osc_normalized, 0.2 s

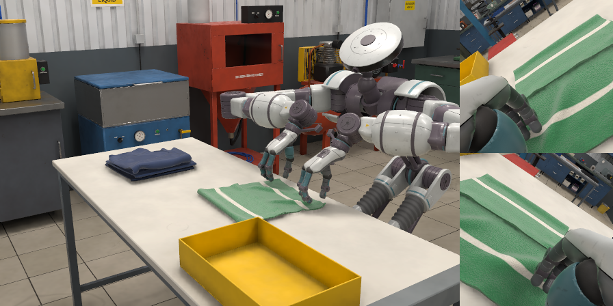R 619 -23 36, 4 -1 -100, 99 -10 4, 48, tips 22 24 153, 30 92 155, 6 92 154. L 650 211 38, 4 -1 -100, -100 8 -4, 47, tips 22 -24 153, 30 -92 154, 6 -92 155. Base. Camera 1756 1369 658, -53 -80 -29, -83 56 -1

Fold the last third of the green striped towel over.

[0.001, -0.005, -0.064, -0.001, -0.001, -0.021, 0.20, 0.000, 0.000, 0.000, 0.000, 0.000, 0.000, 0.000, 0.000, 0.000, 0.002, -0.001, -0.066, 0.004, -0.001, -0.009, 0.20, 0.000, 0.000, 0.000, 0.000, 0.000, 0.000, 0.000, 0.000, 0.000, 0.000, 0.000, 0.000]
